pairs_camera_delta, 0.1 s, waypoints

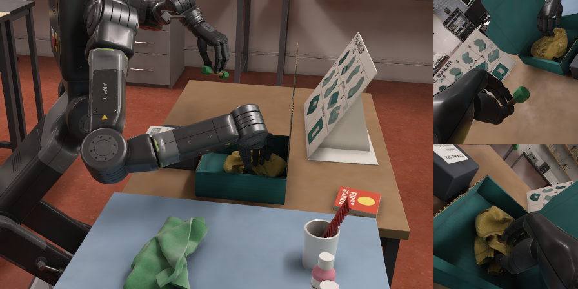R 82 54 1392, 7 81 58, 15 -58 80, 26, tips 15 26 125, 21 68 125, 4 67 125, -13 68 122, -27 70 109. L -7 -225 1668, 12 93 34, -81 -10 57, 4, tips 15 -36 124, 21 -56 126, 5 -55 125, -13 -50 121, -28 -53 110. Base. Camera 1468, 3 -90 -43

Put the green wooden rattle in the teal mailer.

R: position x=-4 y=-22 z=-28 rotation rx=-3.9 ry=+0.9 rz=+1.2 grip=+1 thumb thumb_x=+0 thumb_y=+0 thumb_z=+0 index index_x=+0 index_y=+1 index_z=+0 middle middle_x=+0 middle_y=+0 middle_z=+0 ring ring_x=+0 ring_y=+0 ring_z=+0 little little_x=+0 little_y=+0 little_z=+0 | L: position x=+1 y=+0 z=-1 rotation rx=-0.3 ry=+0.1 rz=+0.3 grip=-4 thumb thumb_x=+2 thumb_y=-13 thumb_z=-4 index index_x=+0 index_y=+10 index_z=-4 middle middle_x=+0 middle_y=+1 middle_z=+0 ring ring_x=+0 ring_y=+0 ring_z=+0 little little_x=+0 little_y=-1 little_z=+0 | base forward=+0 left=+0 turn_left=+0.0
